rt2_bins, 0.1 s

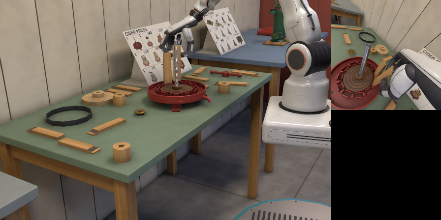R 607 -244 928, 0 17 -99, 96 28 5, 17, tips 25 40 154, 24 92 156, 9 64 89, -14 61 80, -31 59 73. Base. Camera 92 1375 1302, 32 -88 -34, -95 -32 -3

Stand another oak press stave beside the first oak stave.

0 128 128 128 128 128 128 253 128 128 128 128 128 128 128 128 128 128 128 128 128 128 128 128 128 128
